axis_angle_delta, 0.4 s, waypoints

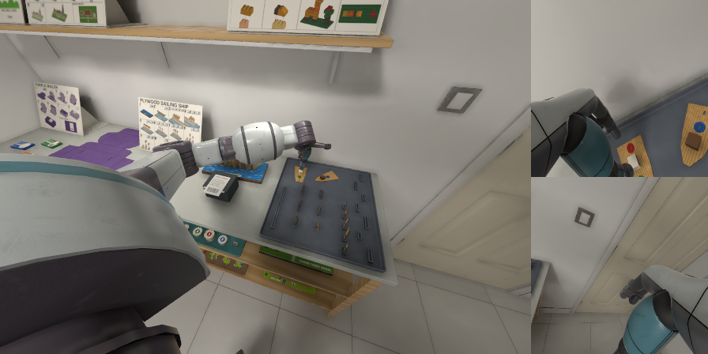R 649 -246 496, 0 0 -100, 100 0 0, 119, tips 21 -14 152, 30 130 154, 6 130 155. L 776 445 76, 2 1 -100, -81 -58 -2, 26, tips 21 -26 153, 22 -91 154, 9 -54 92. Base. Head 48 44. Camera 175 61 640, 49 53 -69, 74 -68 0

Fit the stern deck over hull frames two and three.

right position: 0.0 0.0 0.0
left position: -0.1 0.0 -0.6; rotation: 0.71 -0.43 0.56 0.5; gripper: 2.6; thumb: 0.0 0.0 0.0; index: 0.0 0.0 0.0; middle: 0.0 0.0 0.0
base: 0.0 0.0 0.0
